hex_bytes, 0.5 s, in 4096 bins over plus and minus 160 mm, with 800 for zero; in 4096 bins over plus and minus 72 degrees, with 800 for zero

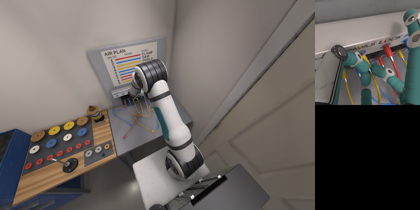R -158 680 753, 5 61 79, 73 52 -44, 7, tips 0 -8 129, 89 -29 145, 10 9 133, -10 9 132, -98 -32 141. Base. Camera 880, 0 77 64, 100 0 0

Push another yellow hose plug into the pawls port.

7DD7C67FE800800800FFF8008008008008008008008008008037FF80C800800800800800800
